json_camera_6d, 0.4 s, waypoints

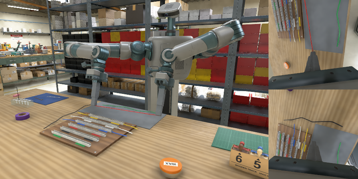R -205 71 954, -12 99 -6, 39 10 91, 0. L 107 103 820, -19 97 -17, 37 23 90, 0. Camera 350, -1 -97 -25
{"right": {"position": [-0.205, 0.071, 0.954], "rotation": [-0.912, -0.082, 0.402, 0.393, 0.101, 0.914], "gripper": 0.000}, "left": {"position": [0.107, 0.103, 0.820], "rotation": [-0.911, -0.103, 0.399, 0.368, 0.232, 0.900], "gripper": 0.000}}

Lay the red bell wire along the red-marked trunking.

{"right": {"position": [-0.275, 0.100, 0.855], "rotation": [-0.870, -0.115, 0.480, 0.371, 0.490, 0.789], "gripper": 0.000}, "left": {"position": [0.029, 0.141, 0.690], "rotation": [-0.870, -0.110, 0.480, 0.342, 0.565, 0.751], "gripper": 0.000}}
